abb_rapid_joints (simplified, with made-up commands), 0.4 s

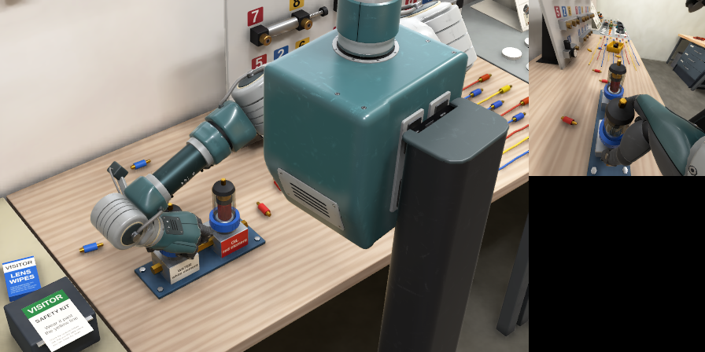R joints 55 -4 -104 72 -128 115 31, 419 40 79, 40 -20 -89, -44 -90 0, 72, tips 15 3 124, 24 90 126, 6 90 125, -10 40 66, -21 39 60. Torso joints 858. Base. Camera -480 708 1136, 55 -55 -63, -71 -71 1
MoveAbsJ [55.2,-4.5,-104.1,71.7,-128.1,114.8,30.7], v10, fine, tool0;
g_MoveTo 71.7;
Set_thumb [14.7,3.4,124.4];
Set_index [24.0,90.1,125.7];
Set_middle [6.0,90.1,125.5];
Set_ring [-10.0,40.5,66.3];
Set_little [-21.1,39.4,59.5];
Set_torso [858.1];
Set_base [0.0,0.0,0.0];

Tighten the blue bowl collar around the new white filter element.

MoveAbsJ [65.9,2.3,-124.0,96.6,-142.4,101.4,13.6], v300, fine, tool0;
g_MoveTo 71.9;
Set_thumb [14.8,3.5,124.4];
Set_index [24.0,91.0,125.7];
Set_middle [6.0,89.9,125.5];
Set_ring [-10.1,40.6,66.4];
Set_little [-20.8,39.3,59.5];
